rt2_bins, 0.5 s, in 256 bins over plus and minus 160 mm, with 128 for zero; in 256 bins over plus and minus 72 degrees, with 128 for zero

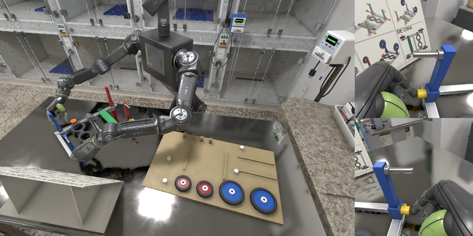R 657 -140 37, 12 67 -73, 99 -15 2, 13, tips 15 27 124, 15 68 125, 6 44 74, -10 40 66, -21 39 60. L 663 117 35, 9 -66 -74, -99 -15 2, 13, tips 15 -27 124, 15 -67 125, 7 -43 74, -10 -40 66, -21 -39 59. Base. Camera 698 782 725, -51 -51 -69, -71 70 1

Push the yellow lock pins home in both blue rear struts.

0 142 122 129 128 128 128 223 128 128 128 127 129 128 128 128 128 128 128 128 128 128 128 140 138 128 128 128 128 226 128 128 128 127 128 128 128 128 128 128 128 128 128 128 128 128 128 128
